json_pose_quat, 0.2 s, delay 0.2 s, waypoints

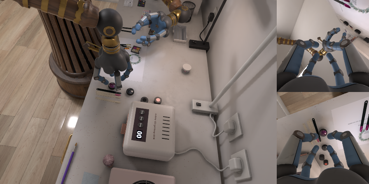R 725 -129 821, 1 0 -100, 29 96 0, 50, tips 0 -35 179, 35 0 179, 0 35 179, -35 0 179. L 633 73 910, -1 -100 0, 17 0 -99, 44, tips 0 31 179, 32 0 179, 0 -32 178, -32 0 179. Camera 1131 -360 1442, -40 38 -84, 61 79 7
{"right": {"position": [0.725, -0.129, 0.821], "rotation": [0.003, 0.148, 0.989, 0.001], "gripper": 0.050, "thumb": [0.000, -0.035, 0.179], "index": [0.035, 0.000, 0.179], "middle": [0.000, 0.035, 0.179], "ring": [-0.035, 0.000, 0.179]}, "left": {"position": [0.633, 0.073, 0.910], "rotation": [0.057, 0.061, 0.706, -0.703], "gripper": 0.044, "thumb": [0.000, 0.031, 0.179], "index": [0.032, 0.000, 0.179], "middle": [0.000, -0.032, 0.178], "ring": [-0.032, 0.000, 0.179]}}

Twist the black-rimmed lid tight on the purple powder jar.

{"right": {"position": [0.712, -0.137, 0.786], "rotation": [0.005, 0.149, 0.989, 0.004], "gripper": 0.051, "thumb": [0.000, -0.036, 0.178], "index": [0.035, 0.000, 0.178], "ring": [-0.035, 0.000, 0.178]}, "left": {"rotation": [0.063, 0.061, 0.706, -0.703], "index": [0.032, 0.000, 0.180], "middle": [0.000, -0.032, 0.179]}}
